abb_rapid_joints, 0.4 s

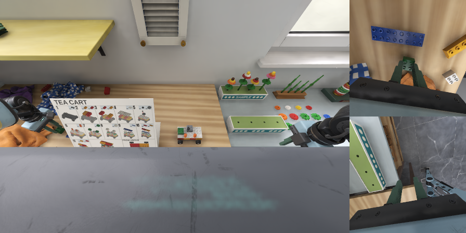R joints 108 100 -109 133 -101 79 -56, 262 -437 172, 0 1 -100, -100 -1 0, 30. L joints 85 67 -107 52 -73 59 -121, 415 662 37, 0 0 -100, -98 22 0, 25. Torso joints 492. Base. Head 0 57. Camera 118 0 622, 54 0 -84, 0 -100 0
T_ROB_R: MoveAbsJ [107.9,100.0,-109.2,133.3,-100.6,79.3,-56.3], vmax, fine, tool0;
T_ROB_R: g_MoveTo 30.4;
T_ROB_L: MoveAbsJ [85.4,67.0,-107.2,51.6,-73.4,59.2,-121.3], vmax, fine, tool0;
T_ROB_L: g_MoveTo 24.7;
Set_torso [491.6];
Set_base [0.0,0.0,0.0];
Set_head [0.0,57.0];

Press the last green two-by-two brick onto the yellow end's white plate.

T_ROB_R: MoveAbsJ [107.9,100.0,-109.2,133.2,-100.6,79.3,-56.3], vmax, fine, tool0;
T_ROB_L: MoveAbsJ [92.8,79.7,-104.3,66.5,-74.9,68.8,-116.6], vmax, fine, tool0;
T_ROB_L: g_MoveTo 9.6;
Set_base [0.0,0.2,0.0];
Set_head [0.1,56.8];
